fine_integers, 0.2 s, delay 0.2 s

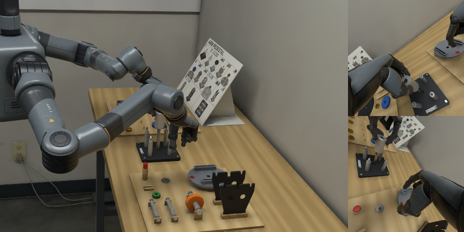R 498 -354 994, -1 0 -100, 89 47 -1, 32, tips 17 13 123, 26 79 125, 6 44 75, -13 40 67. L 525 -139 1023, 0 -6 -100, -98 21 -2, 26, tips 17 -23 124, 25 -65 126, 6 -66 124, -14 -43 56. Base. Camera -206 -1660 1723, 42 82 -39, 90 -43 6
49831,-35416,99367,-16197,-26810,9,3164,1681,1326,12346,2645,7888,12501,560,4391,7513,-1309,4007,6670,52508,-13920,102297,19563,-24110,796,2579,1671,-2284,12366,2508,-6460,12565,560,-6566,12446,-1359,-4309,5614,0,0,0

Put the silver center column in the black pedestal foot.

49823,-35402,99378,-16198,-26813,10,3158,1723,1279,12369,2674,7907,12504,560,4391,7542,-1310,4010,6665,52511,-13962,97829,19480,-24127,768,1079,1850,-4255,11872,2412,-5342,12239,560,-5779,12159,-1348,-4313,5606,0,1,2
